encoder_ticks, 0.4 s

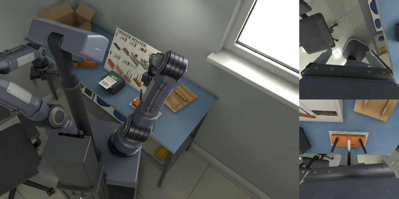R joints -1 20 -3 111 -16 61 -146, 370 -230 141, -19 9 -98, -42 -91 0, 8. L joints -8 -11 -14 125 -25 66 29, 280 299 213, 0 0 -100, 41 -91 0, 110. Torso joints 485. Base. Camera -443 -239 1119, 62 0 -79, 11 -99 8
2039,2275,2015,3309,1865,2741,388,8,1957,1920,1893,3474,1764,2795,2378,110,485,0,0,2048

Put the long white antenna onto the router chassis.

2042,2283,2015,3314,1863,2728,389,0,1957,1920,1894,3474,1764,2795,2378,110,485,0,0,2048
